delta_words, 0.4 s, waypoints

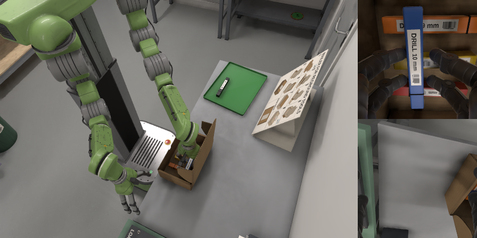R -235 951 306, 24 97 -5, 21 0 98, 126, tips 19 -74 147, 18 74 147, -18 74 147, -18 -74 147. L -38 1059 483, 0 100 0, -89 0 45, 26, tips 19 21 146, 18 -21 146, -18 -21 146, -18 20 146. Base. Camera 1900, -7 83 55, 100 9 0

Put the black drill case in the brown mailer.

R tipaway 0 close 1t500500500i500500500m500500500r500500500 L left 16 up 62 away 30 close 1t500500500i500500500m500500500r500500500 B500500500
